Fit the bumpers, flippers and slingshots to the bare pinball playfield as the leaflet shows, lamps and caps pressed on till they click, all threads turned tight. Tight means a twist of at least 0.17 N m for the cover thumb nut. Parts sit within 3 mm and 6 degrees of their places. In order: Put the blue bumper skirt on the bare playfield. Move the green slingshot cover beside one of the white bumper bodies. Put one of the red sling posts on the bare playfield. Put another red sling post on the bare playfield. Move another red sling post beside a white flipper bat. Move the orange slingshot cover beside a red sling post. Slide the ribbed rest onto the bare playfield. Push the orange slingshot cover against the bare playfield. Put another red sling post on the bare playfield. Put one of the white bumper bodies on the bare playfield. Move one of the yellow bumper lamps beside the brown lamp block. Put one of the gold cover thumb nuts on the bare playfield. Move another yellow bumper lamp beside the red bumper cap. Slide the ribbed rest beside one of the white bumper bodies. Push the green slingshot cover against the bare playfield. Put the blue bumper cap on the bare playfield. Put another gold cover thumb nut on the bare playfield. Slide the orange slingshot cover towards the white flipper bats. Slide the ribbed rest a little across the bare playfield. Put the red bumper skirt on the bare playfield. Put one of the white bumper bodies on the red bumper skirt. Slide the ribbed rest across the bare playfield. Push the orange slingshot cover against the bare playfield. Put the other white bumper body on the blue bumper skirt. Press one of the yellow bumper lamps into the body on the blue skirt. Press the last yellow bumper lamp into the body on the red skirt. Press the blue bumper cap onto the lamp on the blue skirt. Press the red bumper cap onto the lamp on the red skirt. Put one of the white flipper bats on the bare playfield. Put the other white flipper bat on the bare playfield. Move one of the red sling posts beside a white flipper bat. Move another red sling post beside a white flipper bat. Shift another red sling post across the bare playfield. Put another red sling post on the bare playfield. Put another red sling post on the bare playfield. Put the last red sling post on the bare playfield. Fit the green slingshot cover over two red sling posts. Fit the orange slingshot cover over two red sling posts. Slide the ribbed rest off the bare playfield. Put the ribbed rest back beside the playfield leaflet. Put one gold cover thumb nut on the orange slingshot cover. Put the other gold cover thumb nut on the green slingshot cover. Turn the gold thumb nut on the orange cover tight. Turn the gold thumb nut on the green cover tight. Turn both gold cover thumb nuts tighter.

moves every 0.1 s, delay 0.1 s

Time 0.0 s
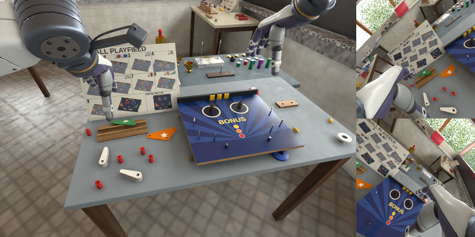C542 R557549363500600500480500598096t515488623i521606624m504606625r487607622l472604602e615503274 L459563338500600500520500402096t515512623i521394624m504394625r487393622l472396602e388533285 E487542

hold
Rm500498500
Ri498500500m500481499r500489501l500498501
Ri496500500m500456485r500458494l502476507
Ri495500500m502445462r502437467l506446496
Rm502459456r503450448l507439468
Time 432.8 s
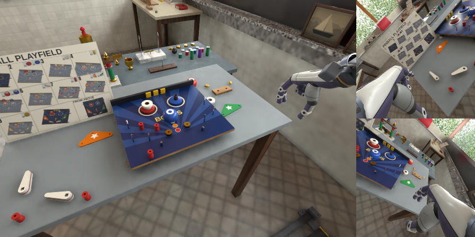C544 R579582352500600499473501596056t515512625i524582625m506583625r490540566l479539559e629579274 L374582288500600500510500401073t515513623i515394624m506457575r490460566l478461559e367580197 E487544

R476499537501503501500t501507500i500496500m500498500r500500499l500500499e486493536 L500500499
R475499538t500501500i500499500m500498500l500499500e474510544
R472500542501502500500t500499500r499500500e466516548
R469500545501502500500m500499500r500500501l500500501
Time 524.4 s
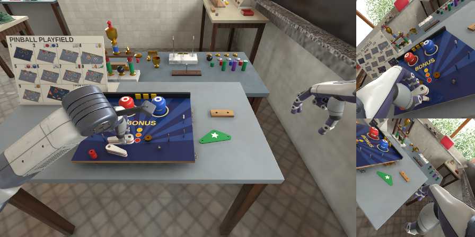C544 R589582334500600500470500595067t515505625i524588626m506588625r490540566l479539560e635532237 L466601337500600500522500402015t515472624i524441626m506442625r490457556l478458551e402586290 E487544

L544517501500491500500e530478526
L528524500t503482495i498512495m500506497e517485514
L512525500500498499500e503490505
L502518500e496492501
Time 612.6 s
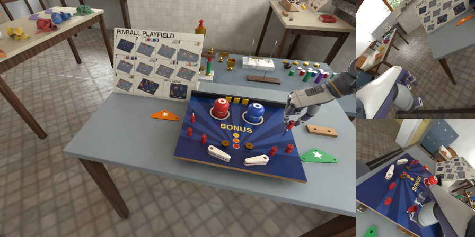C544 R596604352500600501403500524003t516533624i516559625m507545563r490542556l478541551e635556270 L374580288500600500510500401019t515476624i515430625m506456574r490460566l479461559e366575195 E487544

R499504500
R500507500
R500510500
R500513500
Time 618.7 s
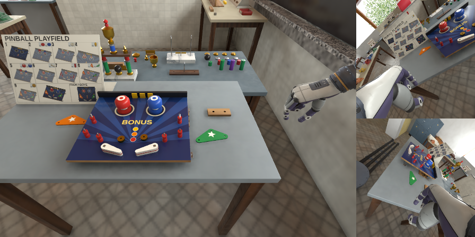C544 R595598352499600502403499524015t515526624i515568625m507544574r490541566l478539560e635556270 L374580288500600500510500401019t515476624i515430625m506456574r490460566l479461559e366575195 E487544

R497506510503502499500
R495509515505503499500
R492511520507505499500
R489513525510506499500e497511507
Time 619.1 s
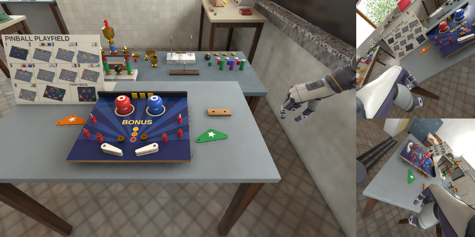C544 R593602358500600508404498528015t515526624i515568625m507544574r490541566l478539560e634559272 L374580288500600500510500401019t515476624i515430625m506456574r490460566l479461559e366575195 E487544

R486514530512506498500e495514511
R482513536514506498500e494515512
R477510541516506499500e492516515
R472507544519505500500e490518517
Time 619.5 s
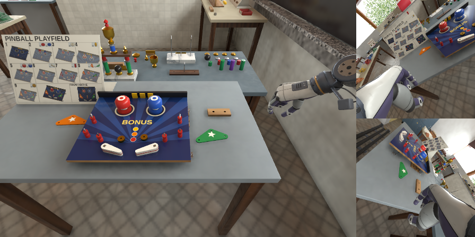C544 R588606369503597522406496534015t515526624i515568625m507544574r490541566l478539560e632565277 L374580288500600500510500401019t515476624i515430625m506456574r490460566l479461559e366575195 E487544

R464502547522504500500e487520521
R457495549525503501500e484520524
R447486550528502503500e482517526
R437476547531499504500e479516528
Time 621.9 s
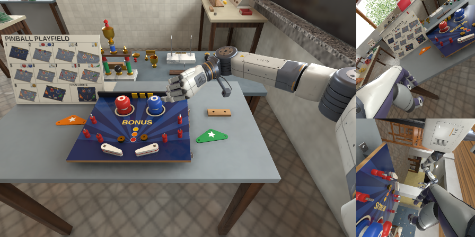C544 R495589365417554513478490403015t515525624i515568625m507544574r490541566l478539560e589552324 L374581288500600500510500401019t515476624i515430625m506456574r490460566l479461559e366576195 E487544

R541511493500485464500
R543504497500489465500
R543498500500492467500
R541493503501495469500
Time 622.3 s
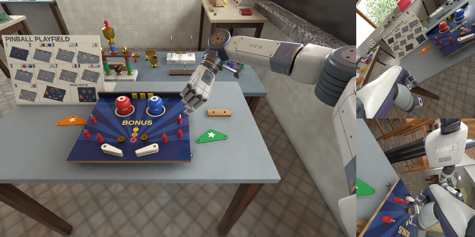C544 R515595362455589499495497400015t515525624i515568625m507544574r490541566l478539560e583541325 L374581288500600500510500401019t515476624i515430625m506456574r490460566l479461559e366576195 E487544

R537491504501497472500
R532489505501498476500e490487500
R526488504501498480500
R521489503501499484500
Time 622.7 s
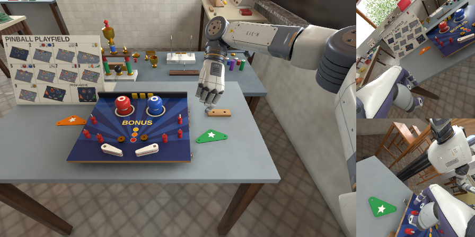C544 R530591363488599499497499400015t515525624i515568625m507544574r490541566l478539560e580535325 L374580288500600500510500401019t515476624i515430625m506456574r490460566l479461559e366575195 E487544

R515490502501500488500
R510494501501500492500
hold
R501499500500500499500
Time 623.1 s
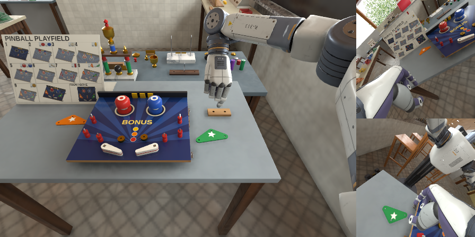C544 R535588364500600500497500400015t515525624i515568625m507544574r490541566l478539560e578532325 L374580288500600500510500401019t515476624i515430625m506456574r490460566l479461559e366575195 E487544

R500500500
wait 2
R499508500t500491500i500509500
R499517500t500479500i500520500
R500533500
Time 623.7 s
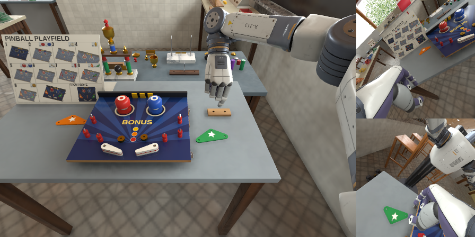C544 R534589364500600500497500400022t515521624i515573625m507544574r490541566l478539560e578534325 L374580288500600500510500401019t515476624i515430625m506456574r490460566l479461559e366575195 E487544

R500544500i500511500
R501552500t500496500
R500551500
R500541500
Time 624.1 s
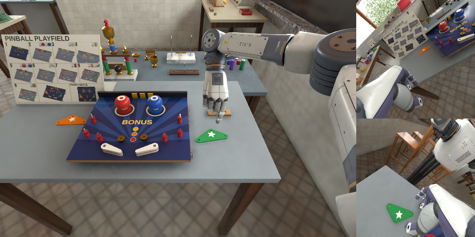C544 R534609364500600500497500400046t515505624i515588625m507544574r490541566l478539560e578542327 L374580288500600500510500401019t515476624i515430625m506456574r490460566l479461559e366575195 E487544

R500527500
R500512500500500500500
R500504500
hold
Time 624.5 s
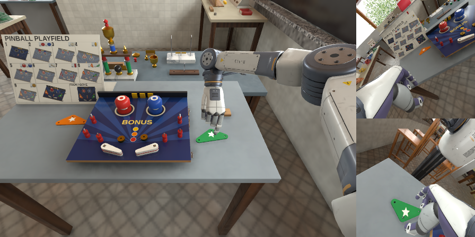C544 R534616364500600500497500400046t515505624i515589625m507544574r490541566l478539560e577546328 L374580288500600500510500401019t515476624i515430625m506456574r490460566l479461559e366575195 E487544

hold
R500507499500498500500
R500514498500496500500
R500524498500496500500
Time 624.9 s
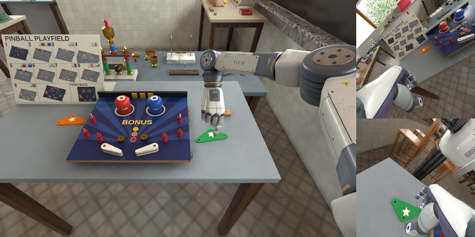C544 R535620363500600500500500400046t515505624i515589625m507544574r490541566l478539560e577547328 L374580288500600500510500401019t515476624i515430625m506456574r490460566l479461559e366575195 E487544

R499529499501496500500
R500526499
R500518500
R500509500
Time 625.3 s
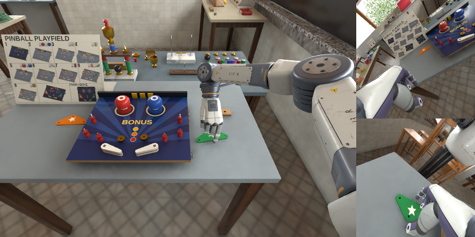C544 R534628363500600500503500400046t515505624i515589625m507544574r490541566l478539560e575552328 L374580288500600500510500401019t515476624i515430625m506456574r490460566l479461559e366575195 E487544

hold
hold
hold
Rt500506500i500495500
hold
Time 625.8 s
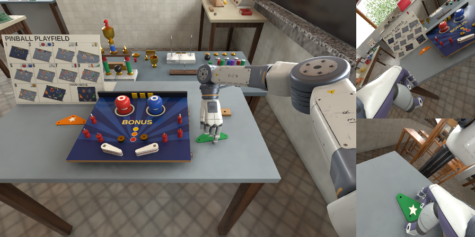C544 R534629363500600500503500400045t515506624i515588625m507544574r490541566l478539560e575552329 L374580288500600500510500401019t515476624i515430625m506456574r490460566l479461559e366575195 E487544

R500501500
Rt500505500i500495500
Ri500495500
Rt500504500i500495500
Ri500494500
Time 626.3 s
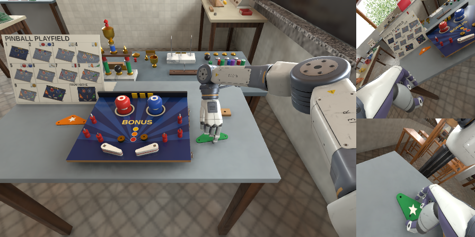C544 R534629363500600500503500400037t515512624i515585625m507544574r490541566l478539560e575552329 L374580288500600500510500401019t515476624i515430625m506456574r490460566l479461559e366575195 E487544

Rt499503500
Rt500503500i501495500
Rt500502500i501496500
Rt501506500i501492500m500500498r500500498l501500499
Rm500500497r500500497l501501498
Rt500507500i500491500m500500497
Rm500500498r500500497l500500498
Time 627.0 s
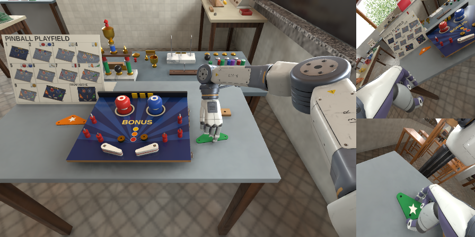C544 R534628363500600500503500400033t515515624i515582625m507544572r490541564l479539558e575552329 L374580288500600500510500401019t515476624i515430625m506456574r490460566l479461559e366575195 E487544

Rt500507499l500500498
Rm500500499
Ri501492499
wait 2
R501501501t501507499i501491499m500500499
R501501501t501508499i501490499r500501499
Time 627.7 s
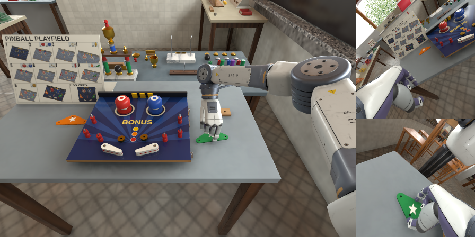C544 R534628363500600500503500400027t515519624i515578625m507544570r490540562l479540556e575552329 L374580288500600500510500401019t515476624i515430625m506456574r490460566l479461559e366575195 E487544

Rt501509499i501490499m500500498l500501499
Rt500508499i501489499r500501498
R500501500t500510499i501488499m500500498l500501498
Rt500511498r500501498
Rt500512498i501487498m500500498
Rt501513498i502486498r500500498l500500499
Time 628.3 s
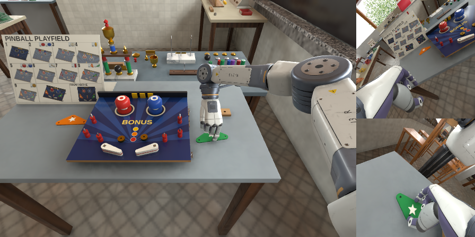C544 R534628363500600500503500400025t516520624i515576625m507544565r490542558l478541553e575552329 L374580288500600500510500401019t515476624i515430625m506456574r490460566l479461559e366575195 E487544

Rt501515497i502484497m500501498
R500500501
Rt501517496i502482496m500501498r499501499l500501499
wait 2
Rt501518496m500500499r500501499l501500499
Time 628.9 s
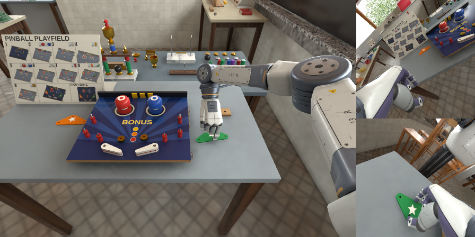C544 R534628363500600500503500400025t516520624i516576625m507545563r490543557l478542552e575552329 L374580288500600500510500401019t515476624i515430625m506456574r490460566l479461559e366575195 E487544

R501499500
hold
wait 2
R500497500
R500493500
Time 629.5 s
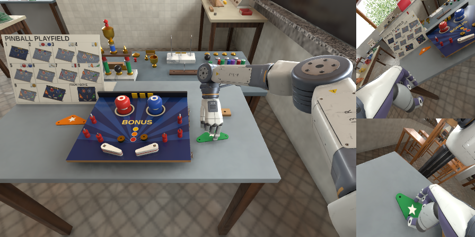C544 R534628363500600500503500400025t516520624i516576625m507545563r490543557l478542551e575552328 L374580288500600500510500401019t515476624i515430625m506456574r490460566l479461559e366575195 E487544

R500488500
R499482499e501489500
R499469500e502480498
R499456500
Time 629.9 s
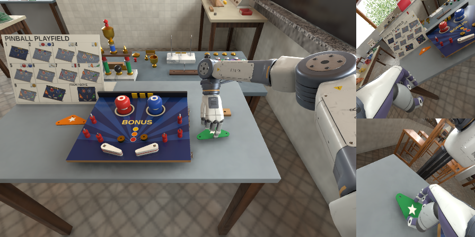C544 R534618363500600501503501400025t516520624i516576625m507545563r490543557l478542551e576547328 L374580288500600500510500401019t515476624i515430625m506456574r490460566l479461559e366575195 E487544

R500449500
R500450499
R501461500
R500474500
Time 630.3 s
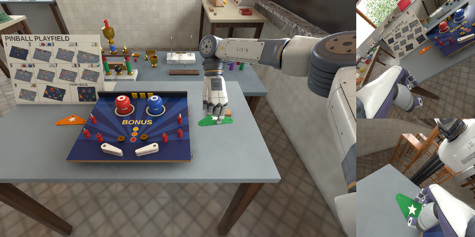C544 R534600363500600501503501400025t516520624i516576625m507545563r490543557l478542551e578538326 L374580288500600500510500401019t515476624i515430625m506456574r490460566l479461559e366575195 E487544

R500488500
hold
hold
hold
B501504495
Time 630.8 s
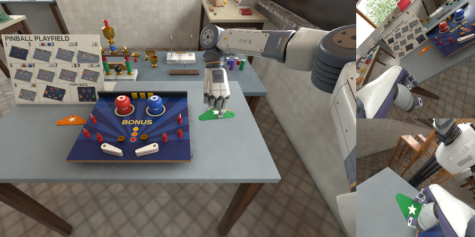C544 R534598363500600501503501400025t516520624i516576625m507545563r490543557l478542551e578537326 L374580288500600500510500401019t515476624i515430625m506456574r490460566l479461559e366575195 E487544

B503513481
B506526462
R498500501 B507537447
B507543441
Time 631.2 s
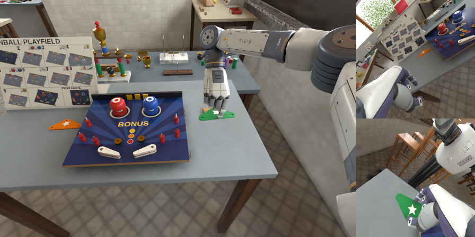C544 R534599363500600500503500400025t516520624i516576625m507545563r490543557l478542551e578537326 L374580288499600500510500401019t515476624i515430625m506456574r490460566l479461559e365575195 E487544

B505539445
B503530458
B501516477
hold
